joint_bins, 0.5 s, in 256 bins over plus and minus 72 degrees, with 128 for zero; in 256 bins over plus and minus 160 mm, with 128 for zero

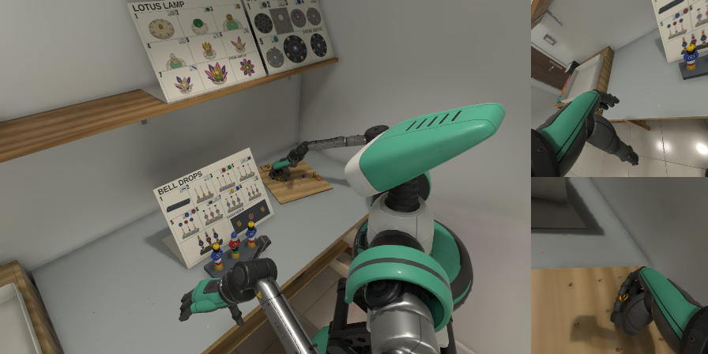R joints 76 85 -89 80 99 -31 -10, 510 -557 3, 1 -1 -100, 100 0 1, 2, tips 18 34 106, 19 58 107, 6 44 71, -10 40 63, -21 39 57. L joints 51 98 -26 136 81 -71 45, 415 299 231, -1 0 -100, -100 0 1, 96, tips 15 12 123, 21 -106 124, 4 -106 125, -13 -107 122, -28 -104 102. Torso joints 222. Base. Camera 180 654 883, 26 -78 -56, -95 -31 0

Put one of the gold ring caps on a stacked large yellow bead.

130 131 130 132 125 124 131 0 128 128 128 128 128 128 128 128 124 128 129 124 127 128 126 128 129 128 128 128 129 128 255 128 128 128 128 128 128 128 128 128 128 128 128 128 128 128 128 128 128 128
